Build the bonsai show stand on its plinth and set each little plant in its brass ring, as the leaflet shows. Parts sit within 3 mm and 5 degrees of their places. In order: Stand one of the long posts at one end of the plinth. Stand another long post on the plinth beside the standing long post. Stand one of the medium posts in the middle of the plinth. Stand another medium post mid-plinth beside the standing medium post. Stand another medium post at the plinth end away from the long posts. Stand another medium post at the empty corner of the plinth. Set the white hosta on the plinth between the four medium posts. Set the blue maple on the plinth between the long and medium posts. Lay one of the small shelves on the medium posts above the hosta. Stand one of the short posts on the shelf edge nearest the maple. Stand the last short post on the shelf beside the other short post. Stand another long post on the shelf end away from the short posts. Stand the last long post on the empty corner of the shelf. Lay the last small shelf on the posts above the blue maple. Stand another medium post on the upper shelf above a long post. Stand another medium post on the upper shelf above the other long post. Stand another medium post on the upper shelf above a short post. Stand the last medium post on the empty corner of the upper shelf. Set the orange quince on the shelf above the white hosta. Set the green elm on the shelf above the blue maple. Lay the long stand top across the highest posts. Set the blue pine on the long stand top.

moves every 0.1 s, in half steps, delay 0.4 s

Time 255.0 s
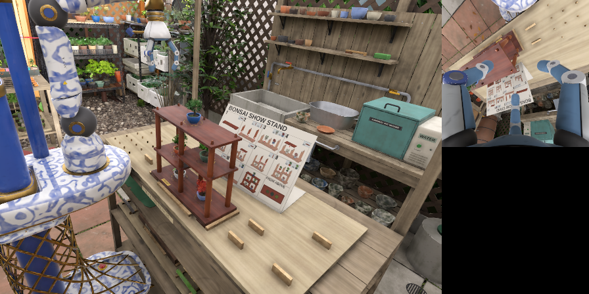C527 R447550498507599491532507594084t500450647i543525646m457525647e377511462

hold
hold
hold
hold
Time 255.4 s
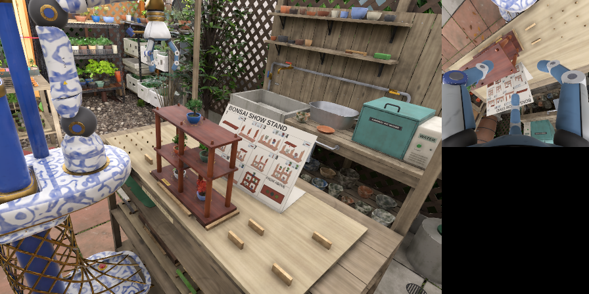C527 R447550498507599491532507594084t500450647i543525646m457525647e377511462

hold
hold
hold
hold
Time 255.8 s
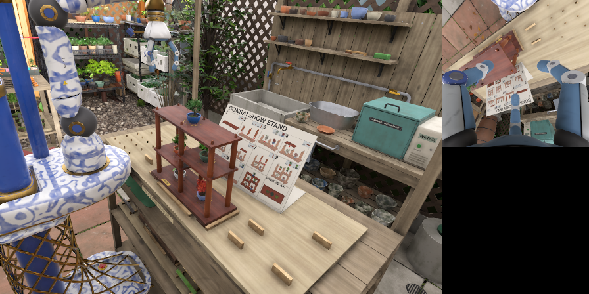C527 R447550498507599491532507594084t500450647i543525646m457525647e377511462

done
